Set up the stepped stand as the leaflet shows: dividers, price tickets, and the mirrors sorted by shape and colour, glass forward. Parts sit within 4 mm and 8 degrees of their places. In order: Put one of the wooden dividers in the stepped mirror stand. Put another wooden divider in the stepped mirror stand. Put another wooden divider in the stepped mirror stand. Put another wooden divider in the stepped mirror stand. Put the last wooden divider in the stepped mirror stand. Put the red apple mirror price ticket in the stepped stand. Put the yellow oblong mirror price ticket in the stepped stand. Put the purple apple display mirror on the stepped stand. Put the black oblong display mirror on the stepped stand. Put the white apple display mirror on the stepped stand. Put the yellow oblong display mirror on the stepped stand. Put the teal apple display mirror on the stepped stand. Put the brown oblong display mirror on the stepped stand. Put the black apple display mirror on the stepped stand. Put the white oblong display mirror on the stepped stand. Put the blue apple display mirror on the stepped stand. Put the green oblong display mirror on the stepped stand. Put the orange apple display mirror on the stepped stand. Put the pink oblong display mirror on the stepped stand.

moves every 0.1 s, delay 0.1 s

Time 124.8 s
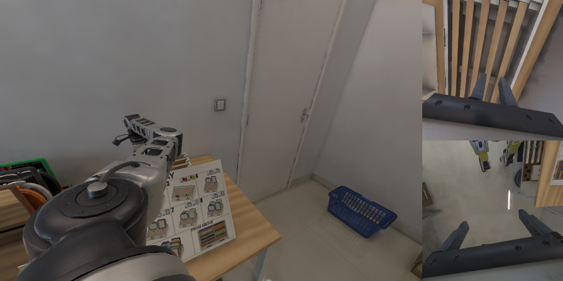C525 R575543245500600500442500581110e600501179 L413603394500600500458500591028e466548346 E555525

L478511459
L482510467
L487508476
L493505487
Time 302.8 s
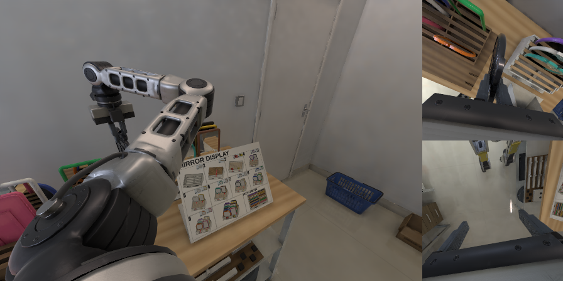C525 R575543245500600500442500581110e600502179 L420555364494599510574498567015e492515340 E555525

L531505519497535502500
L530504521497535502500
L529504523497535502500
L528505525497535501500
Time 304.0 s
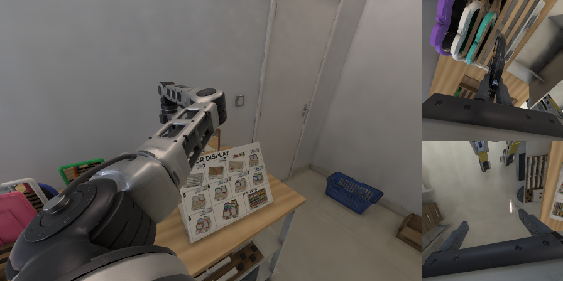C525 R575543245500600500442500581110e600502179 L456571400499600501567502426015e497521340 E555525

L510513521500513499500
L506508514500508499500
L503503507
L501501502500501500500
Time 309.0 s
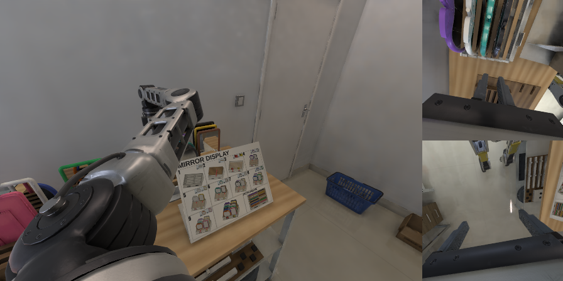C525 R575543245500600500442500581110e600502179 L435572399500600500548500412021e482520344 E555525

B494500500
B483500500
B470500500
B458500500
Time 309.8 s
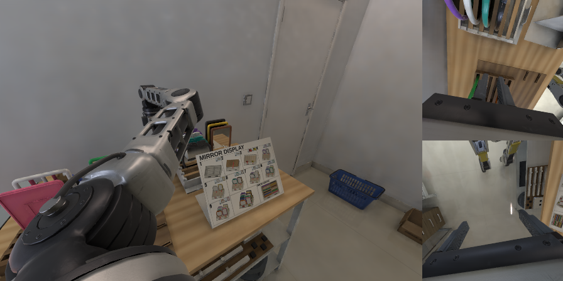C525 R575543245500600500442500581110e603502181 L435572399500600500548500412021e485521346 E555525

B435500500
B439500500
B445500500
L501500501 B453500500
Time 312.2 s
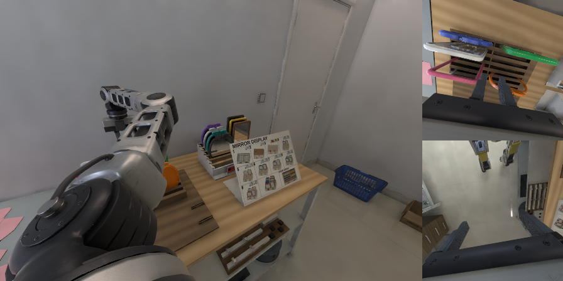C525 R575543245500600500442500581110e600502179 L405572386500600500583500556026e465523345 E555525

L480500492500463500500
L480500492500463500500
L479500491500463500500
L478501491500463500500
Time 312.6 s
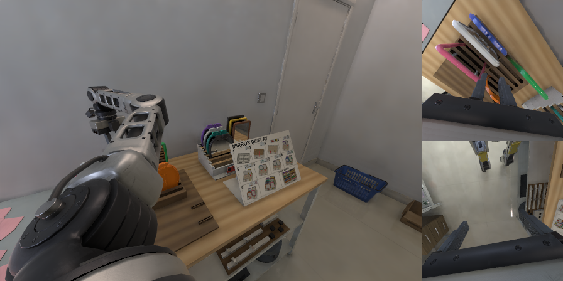C525 R575543245500600500442500581110e600502179 L396572382500600500542500591026e458524345 E555525

L477501491500463500500
L476500491500463500500
L476500491500464501500
L477500491500468501500
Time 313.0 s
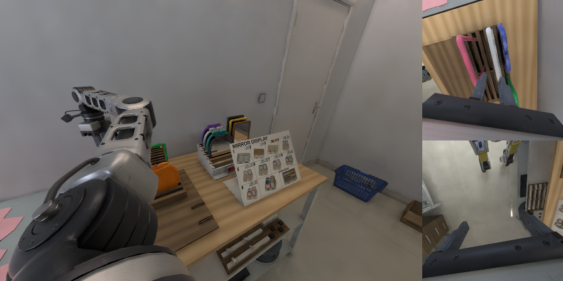C525 R575543245500600500442500581110e600502179 L386572378500600500488500599026e449526343 E555525

L478500491500473500500
L483500493500480500500
L488501495500487500500
L494500498500494500500
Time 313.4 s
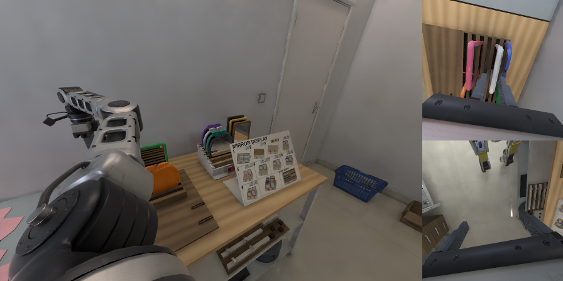C525 R575543245500600500442500581110e600502179 L378573375500600500454500589026e441527340 E555525

hold
hold
hold
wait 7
L502508504
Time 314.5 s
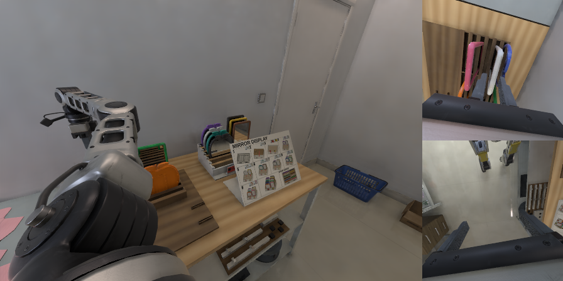C525 R575543245500600500442500581110e600502179 L377573375500600500451500587026e439528339 E555525

L504517507
L506522509
L505523509
L503522505
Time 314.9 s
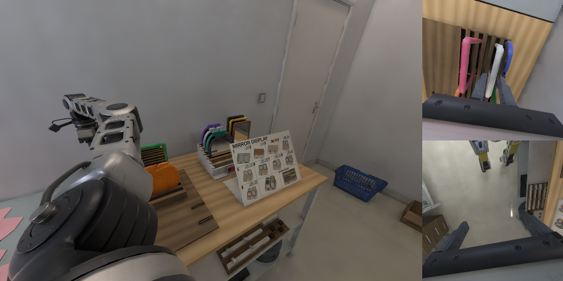C525 R575543245500600500442500581110e600502179 L379580378500600500451500587026e440529340 E555525

L501521501
L500517500
L500513500
L500507500
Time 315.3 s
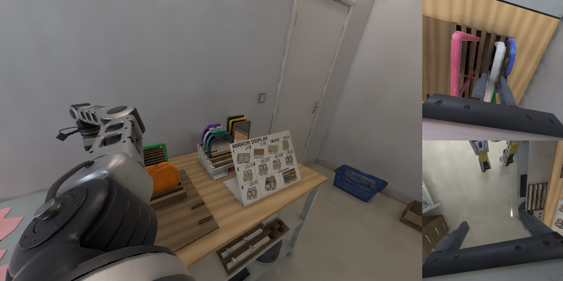C525 R575543245500600500442500581110e600502179 L379588378500600500451500587026e441531340 E555525

hold
hold
L500500500500500500474
hold
hold
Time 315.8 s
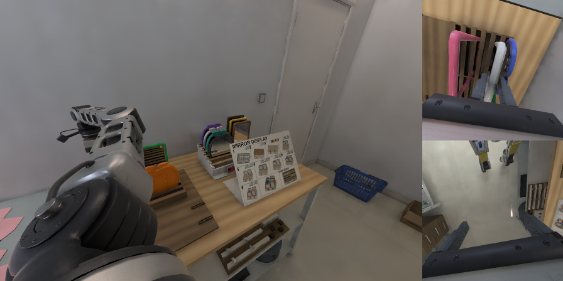C525 R575543245500600500442500581110e600502179 L379589378500600500451500587022e441532340 E555525

hold
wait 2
L500490500
L500478500
L501467500
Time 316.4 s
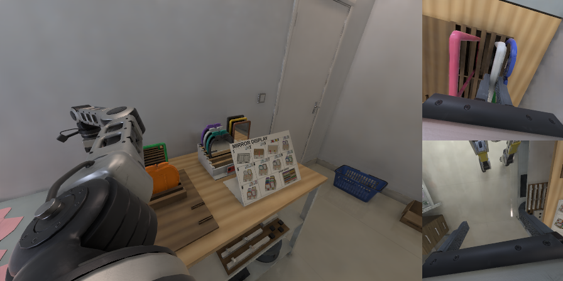C525 R575543245500600500442500581110e600502179 L379588378500600500451500587015e440531340 E555525

L501460498501500501500
L503455495503500502500
L504451493504500503500
L505449492505500503500e515485501
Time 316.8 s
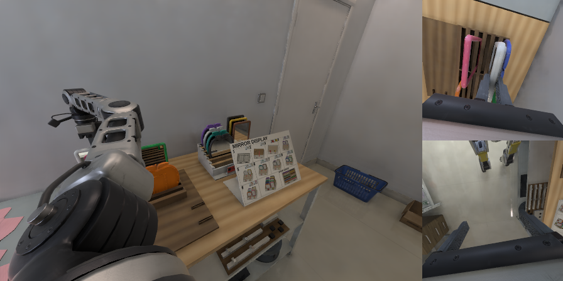C525 R575543245500600500442500581110e600502179 L380572377499600502451498587015e442527340 E555525

L505450491505500503500e512484500
L506450491505500503500e512475497
L506450490505500503500e513464492
L506451490506500503500e512462489
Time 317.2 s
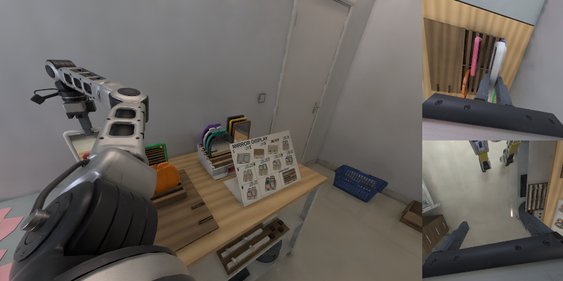C525 R575543245500600500442500581110e600502179 L382550374494599509451489587015e448518340 E555525

L506453490505500503500e509467488
L511463491501500501500e509475490
L518475492497500499500e511479491
L527486492493500496500e515482493
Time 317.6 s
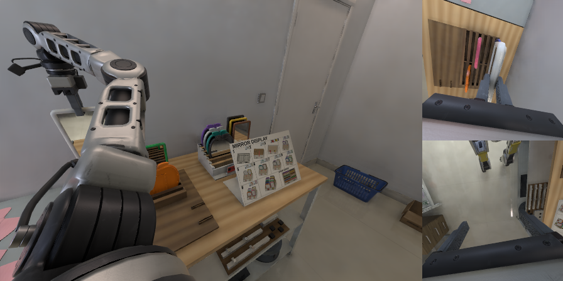C525 R575543245500600500442500581110e600502179 L386531370491598515452482586015e452504336 E555525

L533491492490500494500e517485493
L531494493491500495500e515488495
L523496494493500496500e511491496
L513498497496500497500e505496498
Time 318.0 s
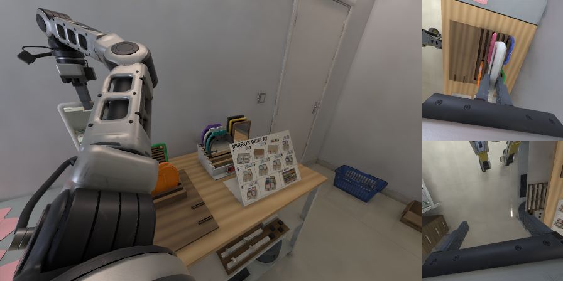C525 R575543245500600500442500581110e600502179 L398526366498600503451496587015e459497333 E555525

Le501498499
hold
hold
hold
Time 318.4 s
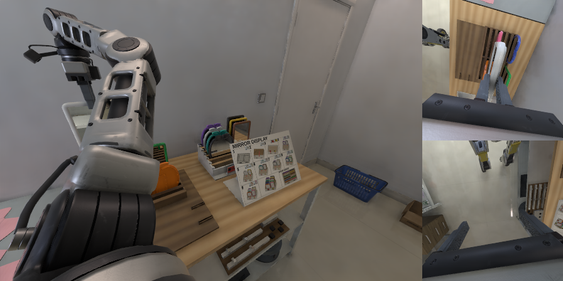C525 R575543245500600500442500581110e600502179 L401526366500600500451500587015e460496333 E555525

B504500500
B511500499
B520500498
B529500497
B537500497
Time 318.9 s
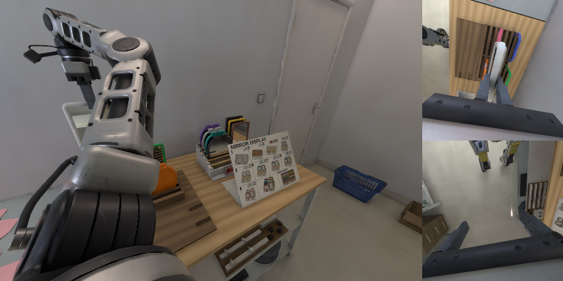C525 R575543245500600500442500581110e601502179 L401526366500600500451500587015e460496333 E555525

B544500496
B551500495
B556500495
B561499495
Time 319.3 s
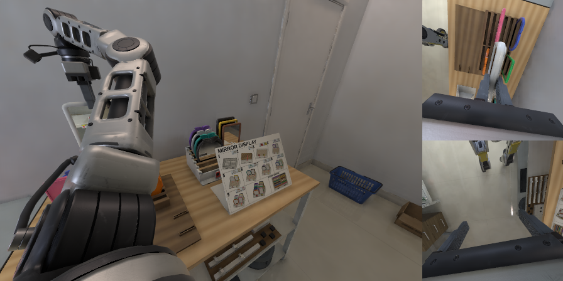C525 R575543245500600500442500581110e601502179 L401526366500600500451500587015e460496333 E555525

B565499494
B568500494
B570500494
B572500494
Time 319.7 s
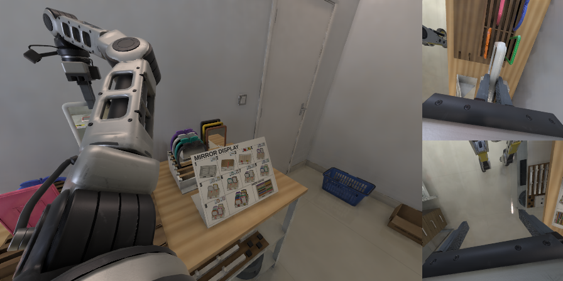C525 R575543245500600500442500581110e600502179 L401526366500600500451500587015e460496333 E555525

B572499493
B571499493
B568499494
B565500494
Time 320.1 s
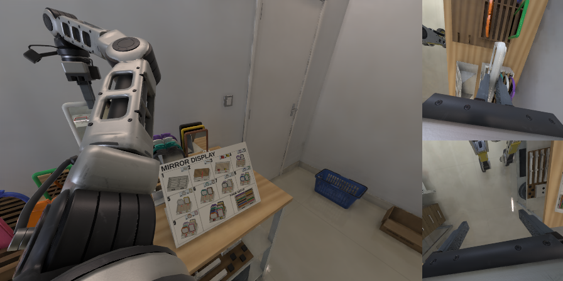C525 R575543245500600500442500581110e600502179 L401526366500600500451500587015e460496333 E555525

B561500494
B557500495
B551500496
B544500496
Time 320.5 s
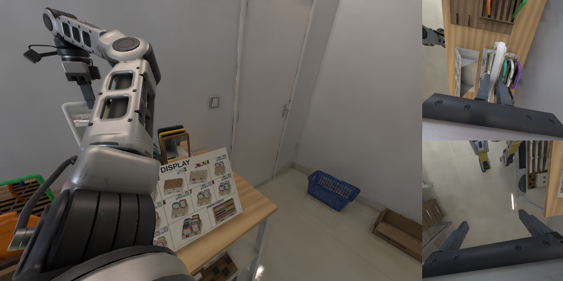C525 R575543245500600500442500581110e600502179 L401526366500600500451500587015e460496333 E555525

B537500496
B530500497
B522500498
B513500499
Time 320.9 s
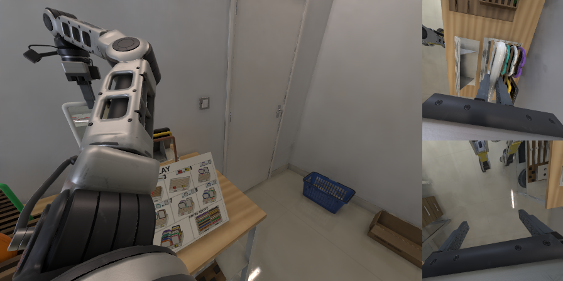C525 R575543245500600500442500581110e600502179 L401526366500600500451500587015e460496333 E555525

hold
hold
hold
hold
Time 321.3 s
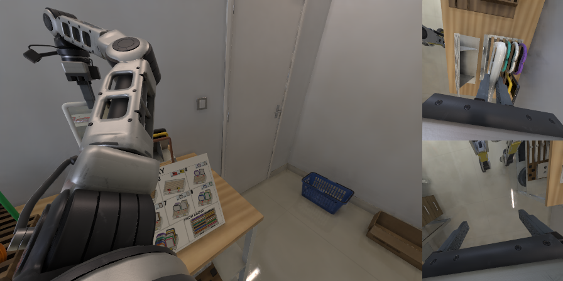C525 R575543245500600500442500581110e600502179 L401526366500600500451500587015e460496333 E555525

hold
hold
hold
L509500507e505498499
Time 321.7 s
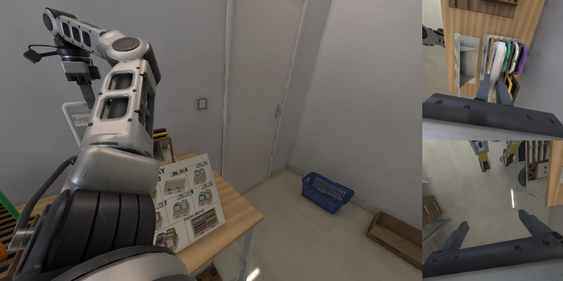C525 R575543245500600500442500581110e600502179 L401526366500600500451500587015e460496333 E555525

L519501515e511495498
L531502523e517494498
L539503528500499500500e520498500
L543503532500498500500
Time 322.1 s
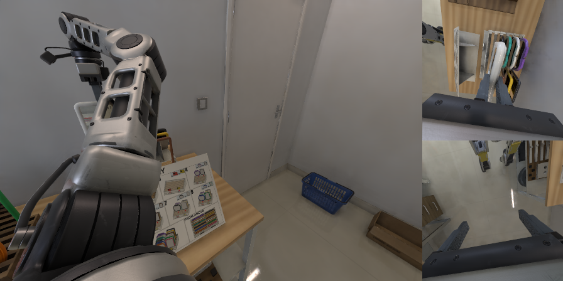C525 R575543245500600500442500581110e600502179 L409526372500600500451500587015e464495332 E555525

L543503533500497500500
L539506533500496500500
L534510532500496499500
L525522529501497499500
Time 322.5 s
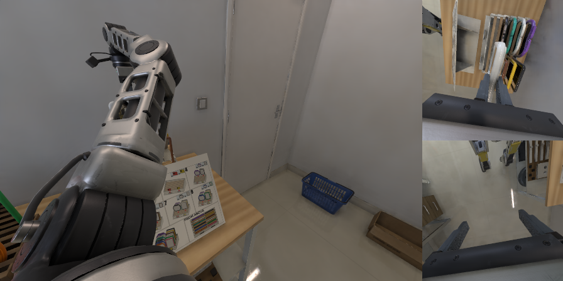C525 R575543245500600500442500581110e600502179 L426528386499600499447500585015e471498335 E555525

L518534525
L512539519
L508538513
L503537506
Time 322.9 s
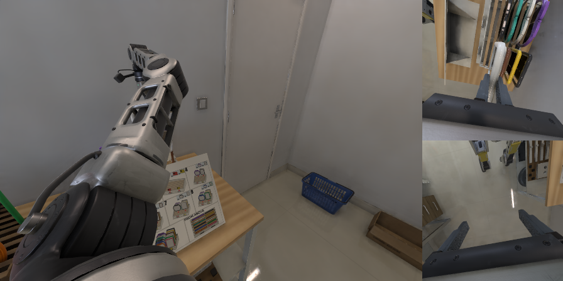C525 R575543245500600500442500581110e600502179 L435541397500600500445500583015e474505339 E555525

L501535502
L500534500
L500532500
L500526499
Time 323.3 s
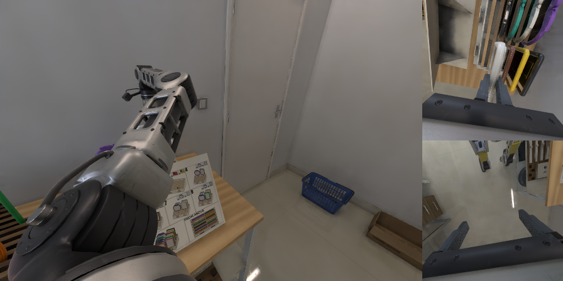C525 R575543245500600500442500581110e600502179 L436557399500600500445500583015e479512342 E555525

L500517499
L500508500
L500502500
hold
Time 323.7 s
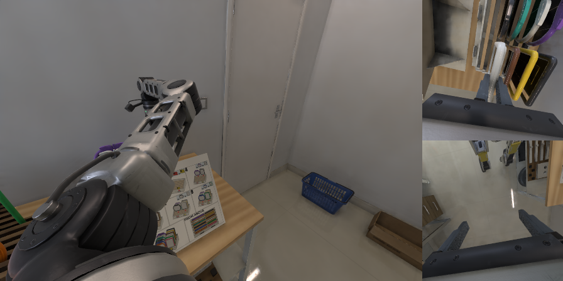C525 R575543245500600500442500581110e600502179 L436565398500600500445500584015e481516343 E555525

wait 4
L499504501
L498509503499500500500
L498510503
L498508503
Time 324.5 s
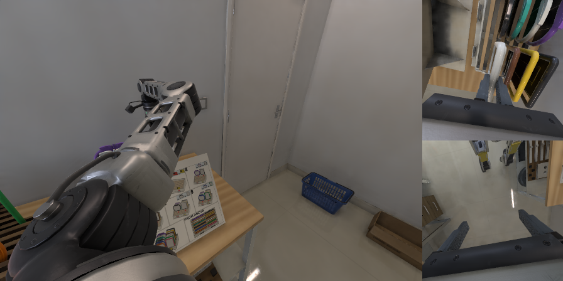C525 R575543245500600500442500581110e600502179 L435567399500600500445500584015e480517343 E555525

L497506504
L497505505
L498506504
L499509501
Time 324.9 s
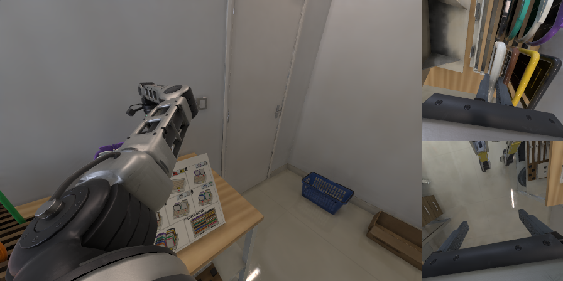C525 R575543245500600500442500581110e600502179 L434570401500600499445501583015e478519344 E555525

L500514499
L501518499
L501519499
L501517498
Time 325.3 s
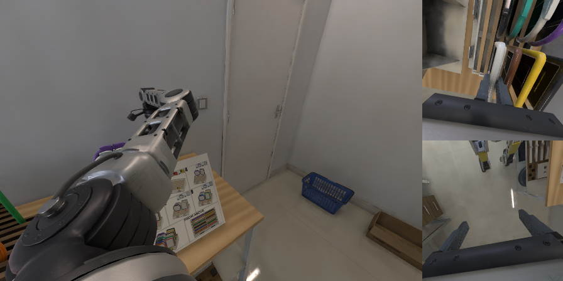C525 R575543245500600500442500581110e600502179 L434576401500600499445501583015e479521345 E555525

L501513499
L501509500
L500505500
hold
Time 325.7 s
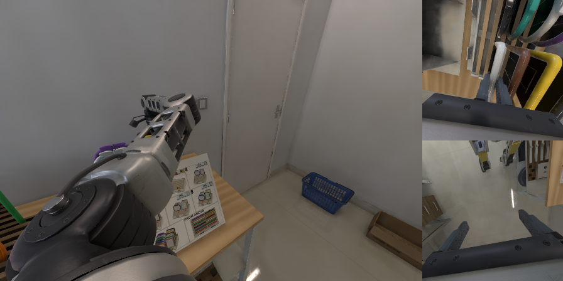C525 R575543245500600500442500581110e600502179 L435582401500600499445501584015e480524345 E555525

hold
L500502500500500500500
hold
hold
L499502500500500500511
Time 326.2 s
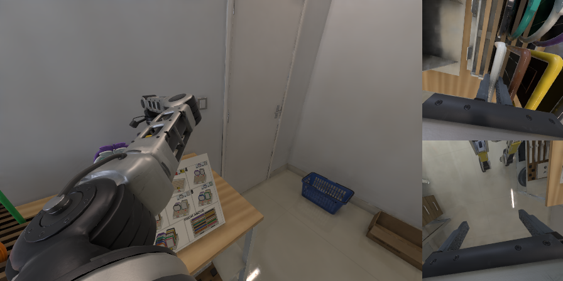C525 R575543245500600500442500581110e600502179 L435582401500600500445500584015e480524345 E555525

hold
hold
hold
hold
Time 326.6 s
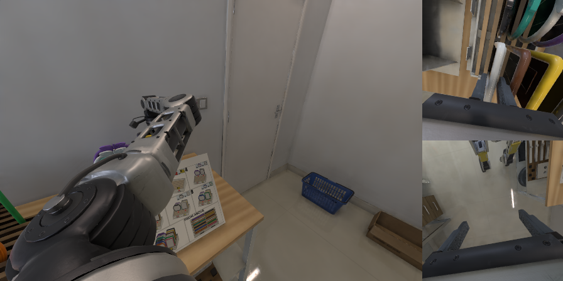C525 R575543245500600500442500581110e600502179 L434583400500600500445500584026e480524345 E555525

hold
hold
hold
hold
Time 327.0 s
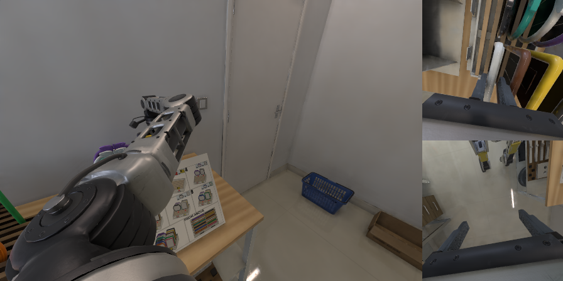C525 R575543245500600500442500581110e600502179 L434583400500600500445500584026e480524345 E555525

hold
hold
L500490500
L500478500
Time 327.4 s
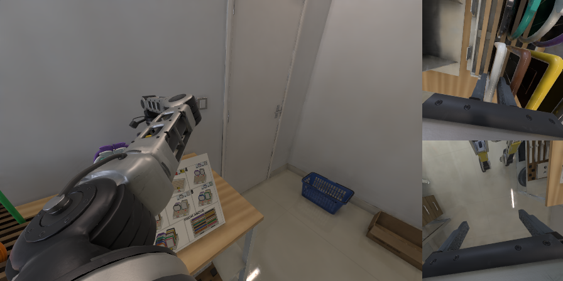C525 R575543245500600500442500581110e600502179 L434582400500600500445500584026e480524345 E555525

L500470500
L498469499
L492475495
L484484489
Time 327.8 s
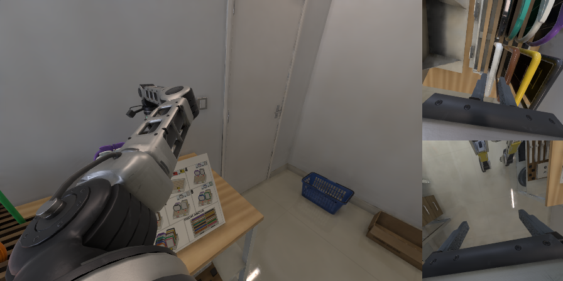C525 R575543245500600500442500581110e600502179 L434570400500600500445500584026e479519344 E555525

L473493482
L465500477
L463508475
L466514478
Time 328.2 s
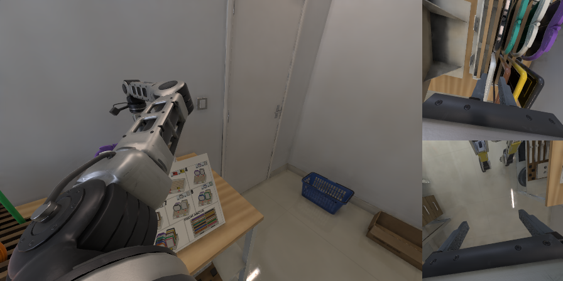C525 R575543245500600500442500581110e600502179 L422568392500600500445500584026e476516343 E555525

L474516483
L483515488
L491509494
hold
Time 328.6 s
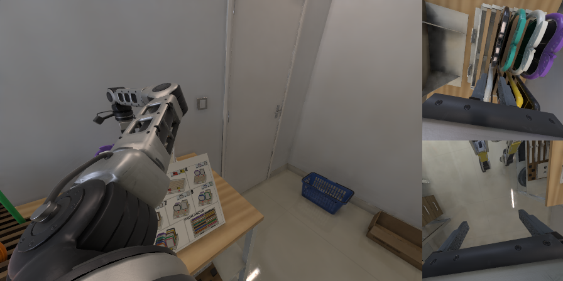C525 R575543245500600500442500581110e600502179 L412574385500600500445500584026e471517344 E555525

hold
hold
B498500500
B493500500
B485500500
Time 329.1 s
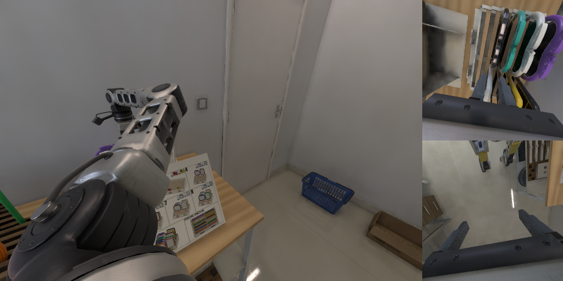C525 R575543245500600500442500581110e600502179 L412574385500600500445500584026e471518344 E555525

B477500499
B469500499
B462500499
B456500499
